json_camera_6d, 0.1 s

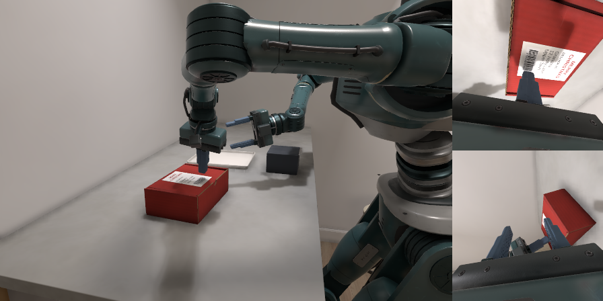R 18 -47 921, -96 25 -12, 20 94 29, 60. L -62 47 801, -4 84 54, -93 -23 28, 0. Base. Camera 362, 0 -96 -27
{"right": {"position": [0.018, -0.047, 0.921], "rotation": [-0.181, -0.252, 0.951, 0.204, 0.936, 0.287], "gripper": 0.060}, "left": {"position": [-0.062, 0.047, 0.801], "rotation": [-0.362, 0.489, -0.794, -0.931, -0.228, 0.285], "gripper": 0.000}, "base": [0.000, 0.000, 0.000]}

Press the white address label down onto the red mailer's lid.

{"right": {"position": [0.018, -0.047, 0.922], "rotation": [-0.180, -0.252, 0.951, 0.205, 0.936, 0.287], "gripper": 0.060}, "left": {"position": [-0.060, 0.063, 0.805], "rotation": [-0.361, 0.489, -0.794, -0.932, -0.224, 0.286], "gripper": 0.000}, "base": [0.000, 0.000, 0.000]}
